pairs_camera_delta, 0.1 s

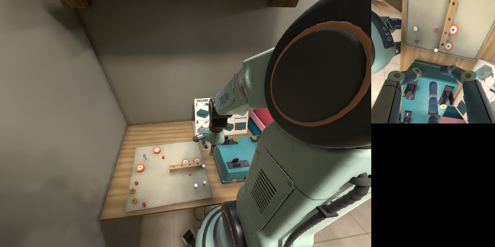R 126 127 613, 1 72 69, 17 -68 71, 34, tips 0 -25 147, 22 12 147, -22 13 147. Base. Camera 757, 0 -72 -69

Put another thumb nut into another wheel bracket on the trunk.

position x=-49 y=+20 z=-9 rotation rx=+0.0 ry=-12.7 rz=-11.5 grip=-1 thumb thumb_x=+0 thumb_y=+0 thumb_z=+0 index index_x=+0 index_y=+0 index_z=+0 middle middle_x=+0 middle_y=+0 middle_z=+0 | base forward=+0 left=+0 turn_left=+0.0
